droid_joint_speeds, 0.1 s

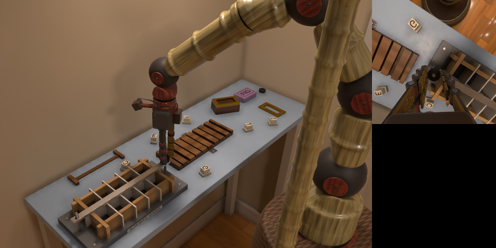R joints -39 -1 30 103 0 48 165, 406 304 99, 0 0 -100, -81 59 0, 28. Torso joints 138. Camera -440 662 834, 74 -37 -56, -44 -90 2

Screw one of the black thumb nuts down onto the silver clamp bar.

[0.00, 0.00, 0.00, 0.00, 0.00, 0.00, -0.46, 0.67, 0.000]
